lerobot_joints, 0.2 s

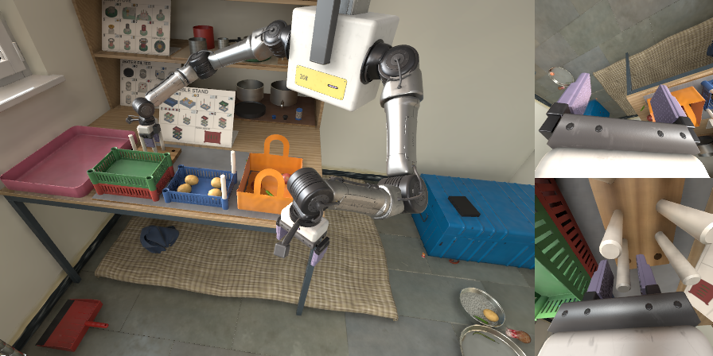R joints 41 63 -62 59 80 -65 -132, 468 -619 126, 0 0 -100, -81 -58 0, 38. L joints 39 31 -26 93 45 -115 26, 550 301 287, 0 0 -100, 0 -100 0, 94. Torso joints 481. Base. Camera 903 498 813, -58 -51 -63, -68 73 4
{"right_j1.pos": 41.1, "right_j2.pos": 62.6, "right_j3.pos": -61.9, "right_j4.pos": 59.3, "right_j5.pos": 80.0, "right_j6.pos": -65.4, "right_j7.pos": -132.2, "right_grip.pos": 40, "left_j1.pos": 39.1, "left_j2.pos": 31.3, "left_j3.pos": -26.2, "left_j4.pos": 93.0, "left_j5.pos": 45.0, "left_j6.pos": -115.0, "left_j7.pos": 26.5, "left_grip.pos": 100, "t1.pos": 480.7, "forward.pos": 0.0, "left.pos": 0.0, "turn_left.pos": 0.0}

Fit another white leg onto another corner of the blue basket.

{"right_j1.pos": 41.1, "right_j2.pos": 62.6, "right_j3.pos": -61.9, "right_j4.pos": 59.3, "right_j5.pos": 80.0, "right_j6.pos": -65.4, "right_j7.pos": -132.2, "right_grip.pos": 9, "left_j1.pos": 39.1, "left_j2.pos": 31.3, "left_j3.pos": -26.2, "left_j4.pos": 93.0, "left_j5.pos": 45.0, "left_j6.pos": -115.0, "left_j7.pos": 26.5, "left_grip.pos": 100, "t1.pos": 480.7, "forward.pos": -0.1, "left.pos": 0.0, "turn_left.pos": 0.0}
